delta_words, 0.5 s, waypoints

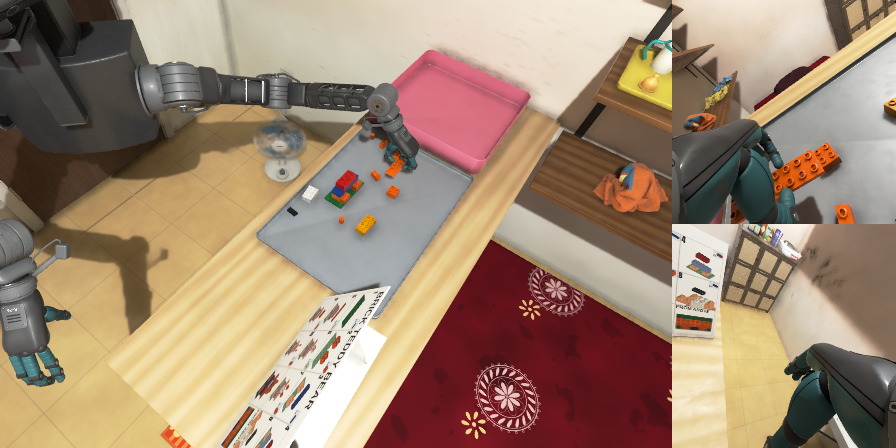R -470 770 220, 0 100 0, 21 0 -98, 96, tips 15 -12 123, 21 106 124, 4 106 125, -13 107 122. L 248 935 841, 0 100 1, -82 -1 57, 17, tips 16 -22 107, 18 -65 108, 6 -45 65, -10 -42 58. Base. Camera 1781, 5 83 55, 100 -5 0

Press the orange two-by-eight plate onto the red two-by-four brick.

R right 0 L left 123 up 23 near 51 tipleft 4 close 4t500498499i500504499m500500500r500501501 B500500500
